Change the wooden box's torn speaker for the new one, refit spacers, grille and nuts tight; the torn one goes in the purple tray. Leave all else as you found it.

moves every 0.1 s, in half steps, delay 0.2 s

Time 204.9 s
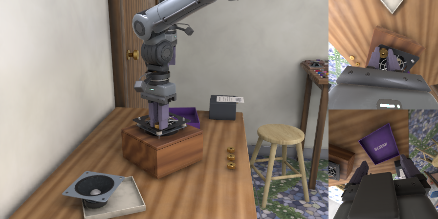C520 R504570577500600500526500597094e559475617 L495593475500600500413500549023e539492426

L500500500500392500500e506510498
L500500500500392500500
L500500500500392500500
L500500500500392500500
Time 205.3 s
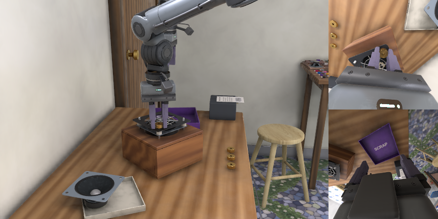C520 R504570577500600500526500597094e559475617 L495593475500600500405500468023e541495426

L500500500500392500500
L500500500500392500500e506510498
L500500500500392500500
L500500500500392500500
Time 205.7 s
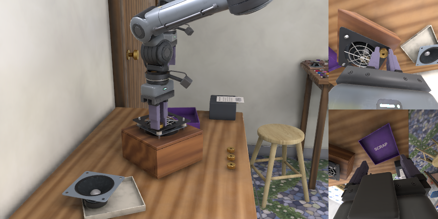C520 R504570576500600500526500597094e559475617 L495593474500600500459500409023e542498425

L500500500500390500500
L500500500500394500512
L500500500500416500500
L500500500500440500500
